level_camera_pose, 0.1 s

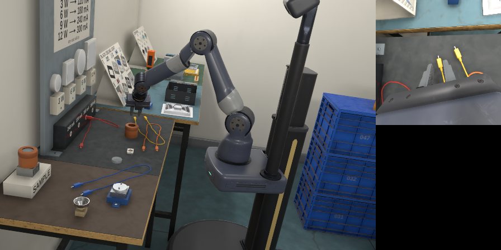R -170 663 1780, -13 86 49, 97 1 24, 26. Base. Camera 704, 5 36 93, 99 -13 0
R458666695487586549597501524026 B500500500

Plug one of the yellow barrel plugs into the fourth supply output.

R457667695488586550597501523026
